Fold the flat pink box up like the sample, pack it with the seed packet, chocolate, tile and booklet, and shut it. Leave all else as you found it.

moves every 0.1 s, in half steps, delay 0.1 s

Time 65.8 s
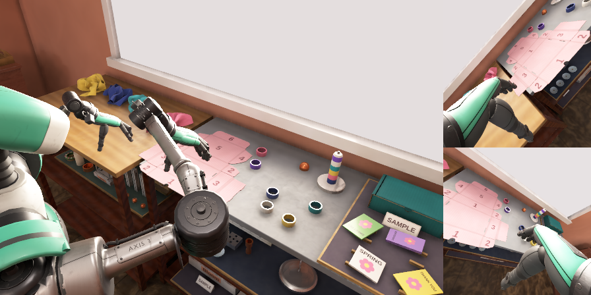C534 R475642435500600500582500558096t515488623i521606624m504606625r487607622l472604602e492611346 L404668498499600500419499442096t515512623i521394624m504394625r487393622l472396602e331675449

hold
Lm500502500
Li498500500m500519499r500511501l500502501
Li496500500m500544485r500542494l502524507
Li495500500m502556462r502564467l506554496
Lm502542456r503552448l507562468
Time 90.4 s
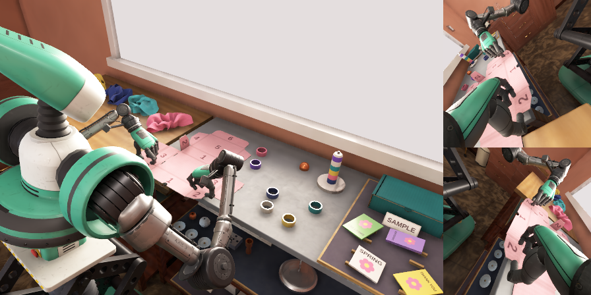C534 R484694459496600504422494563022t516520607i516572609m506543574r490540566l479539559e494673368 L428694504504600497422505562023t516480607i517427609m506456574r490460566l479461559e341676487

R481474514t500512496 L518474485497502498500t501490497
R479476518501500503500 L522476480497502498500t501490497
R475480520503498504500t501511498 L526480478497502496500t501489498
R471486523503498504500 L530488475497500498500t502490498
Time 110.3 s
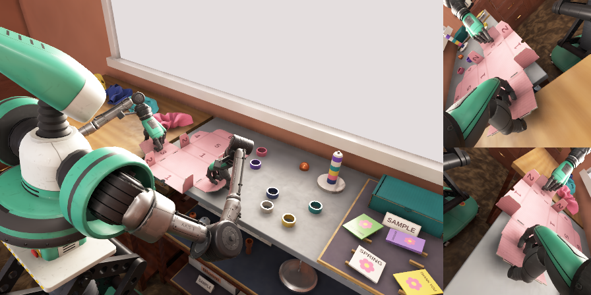C534 R501696469508599494424510565010t517528604i519562603m506543570r491540562l479539556e498669381 L430697530492599507424489564009t517471605i518438604m506457571r490460563l479461557e353668498

R501490498522500526500i500497501m500500497r500500497l500500498 L500490500478502474500t501494499i500502501m500500497r500500497
R503490499518500521500t500505499i500497500m500500497r499500497l500500498 L500492500482500479500t500498500m500500497r500500497l500500498
R500490500515500518500i501496499m500500497l500500498 L500490500485500482500t500498499i500501500m500500497l500500498
R497490501509500512500t501508497i501493498m500500497r500501498l500501498 L500490500491500488500i500502499m500500497r500499498
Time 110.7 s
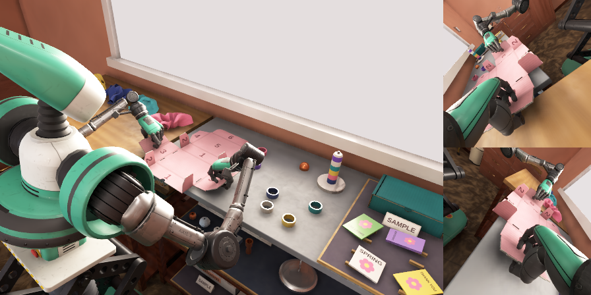C534 R500694470491599509425488565002t518534604i519559604m507544567r490540559l479540554e496671378 L431695530509599492424512564003t518466604i519440605m507457567r491460559l479461554e352670496

R497492501503500506500t501507498i501494499m500500497r500501498l500501498 L501490498t501495498i501507499m500500497l500499499
R499492502t500505499i500496501m500501498 L501492498498500499500t501494499i501506500m500499498r499499499l500499499
Rt500503499i500498501r500501499l500501499 L501496498i500504501r499499499
Rt500502499i500500501m500501499 Lt500495500m500499499l500499499
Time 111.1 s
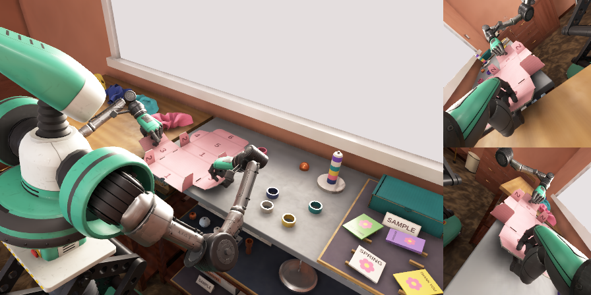C534 R500693470487598512425482564000t518535605i519556605m507544563r490541557l479541552e496671378 L431693529513598489425517564000t518465605i519444605m507456563r490459558l479460552e353670496

Rt500501499i500501501m500501501r500502500 Lt500497499i500501500r500499499
Rt500504498i500498500m500500502r499501501l500500501 Lt501494497i501504498m500500501r500498499l500499500
Rt501509495i501494497 Lt501490494i501507496m500500501
Rt501511494i501492495 Lt501489494i502508496
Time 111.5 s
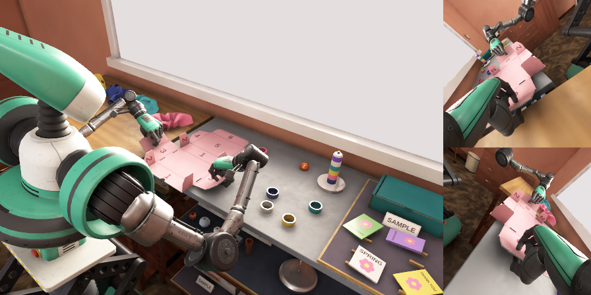C534 R500693470487598511425483564001t518535606i519556606m507545564r490542557l478542552e496671378 L431693529513598488425517564000t518464605i519443606m507456563r490458556l478459552e353670496

Rt501512494i502490495m500500499r500501499l500500499 Lt501488495i502510496m500499499l500499500
hold
Rm500501498 Lt501490495i501510495l500500499
Rt501511494i501492497r500500499
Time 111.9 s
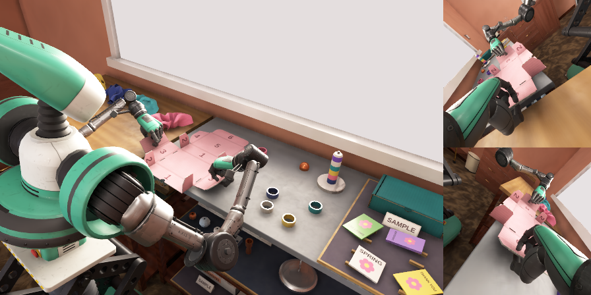C534 R500693470487598512425482564000t518536606i520555605m507545564r490543557l478541551e496671378 L431693529513598488425517564000t518462606i520444606m506455563r490457556l478458551e353670496

Lt501490493
hold
R509500505 L507500504
R524502511499500497500 L524502511
R536502518 L538502519
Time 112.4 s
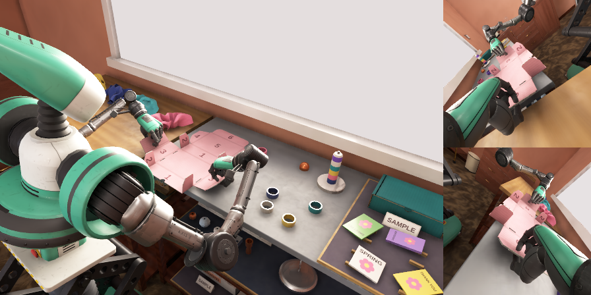C534 R501693471487598512425483564000t518536606i519555605m507545563r490543556l478541551e497671380 L432693530513598488425517564000t518462606i520444606m506455563r490457556l478458551e355669497

R541502521498500499500 L543500522
R534506517500500500500 L533500514
R519518506503500504500 L518500505
R504520500504500505500 L508494498506500506500
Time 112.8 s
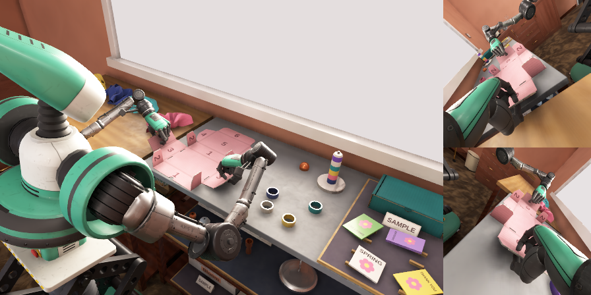C534 R508694474487598511425483564000t518536606i519554605m507545563r490543556l478541551e498668384 L439694533513599488425517564000t518462605i520445606m506455563r490457556l478458551e361667499

R499512497 L509482491516500516500
R498504499 L515474485524500527500
L519472483526500531500
L520472481526500531500
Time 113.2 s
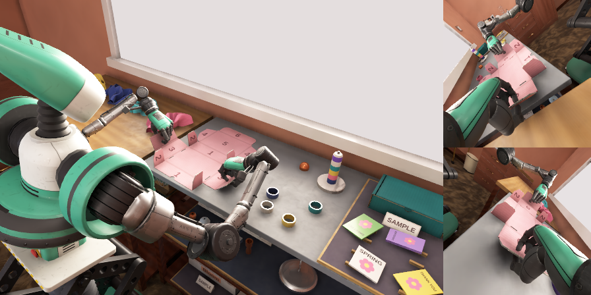C534 R509696474485598513426480564000t518536606i519554605m507545563r490543556l478541551e498669384 L441690532497600503424496565000t518463605i520446606m506455563r490457556l478458551e364664501

L522474480525500530500
L523478479525500530500i501507496
L524482477525500530500t501488494
L524486477525500530500e537470511
